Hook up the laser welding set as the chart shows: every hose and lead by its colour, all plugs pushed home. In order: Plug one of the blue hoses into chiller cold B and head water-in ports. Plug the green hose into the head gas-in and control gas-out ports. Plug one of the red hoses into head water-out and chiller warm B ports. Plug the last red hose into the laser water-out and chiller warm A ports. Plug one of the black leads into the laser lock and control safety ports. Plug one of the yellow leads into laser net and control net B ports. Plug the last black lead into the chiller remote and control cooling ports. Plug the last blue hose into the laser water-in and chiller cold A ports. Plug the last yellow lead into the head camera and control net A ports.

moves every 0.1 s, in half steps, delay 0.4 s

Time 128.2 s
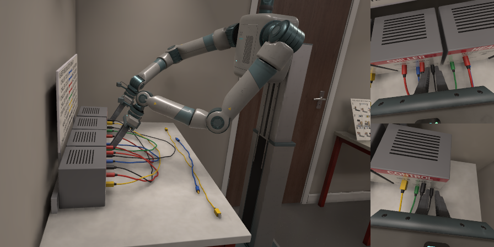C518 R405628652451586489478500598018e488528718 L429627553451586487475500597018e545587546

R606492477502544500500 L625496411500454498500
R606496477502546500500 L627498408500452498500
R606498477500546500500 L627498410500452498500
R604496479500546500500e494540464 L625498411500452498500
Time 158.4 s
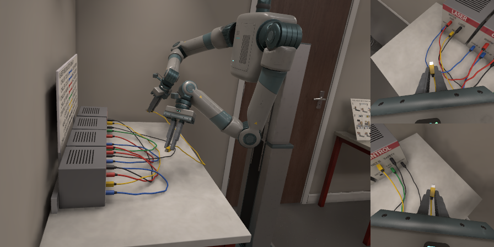C518 R456616665457587526552500586015e494525725 L489616528477586455411501546015e576599548

R472498478500482500500 L396506608504534499500e395466477
R474500480500482500500 L396506608504534499500e394460483
R474500480500482500500 L396506608504534499500e398456496
R474500480500482500500 L396508610504534501500e402450506
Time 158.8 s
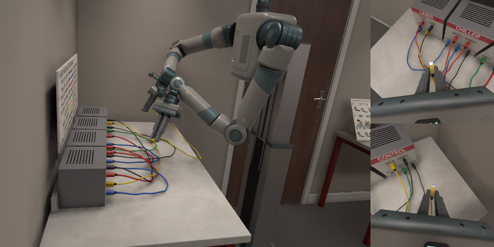C518 R449615661454586519539500592015e493524724 L472616545469586459421501562015e561596544

R474498480500482500500 L396506610504534501500e405446513
R474498480500482500500 L396506610502534502500e401438514
R474498478500482500500 L398506610504536501500e402432520
R472500476500480500500 L398508608504536501500e402426522
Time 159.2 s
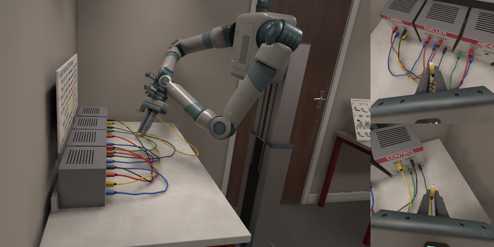C518 R444615657452587515529500596015e492523724 L454617563463586466434501575015e544589543

R467500473500478500500 L403512601504534499500e409422527
R454500467500470502500 L418520582504532499500e430434528
R441502459498462500500 L435530559504530499500e453454522
R431502450498454500500 L457540533504526501500e475476510
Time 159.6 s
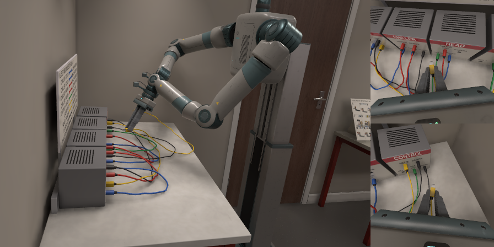C518 R439616654451587510520500598015e491522723 L437619581457586473449501586015e529579546

R429500447500452500500 L472542515502522502500
R438500453500458502500 L485538505502518502500
R449498462500466502500 L492530499502514502500
R470498477 L498518498
